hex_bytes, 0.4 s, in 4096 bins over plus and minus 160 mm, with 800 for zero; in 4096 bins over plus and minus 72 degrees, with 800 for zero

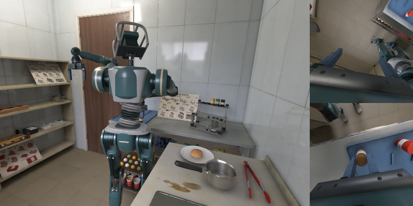R -119 451 1401, 0 100 1, -93 0 36, 31. L -616 93 1233, 0 100 0, 99 0 -13, 110. Base. Camera 519, 1 22 98, 100 -3 0

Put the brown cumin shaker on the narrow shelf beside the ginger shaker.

7155526468068088F9FDA800800800800800800000800800800
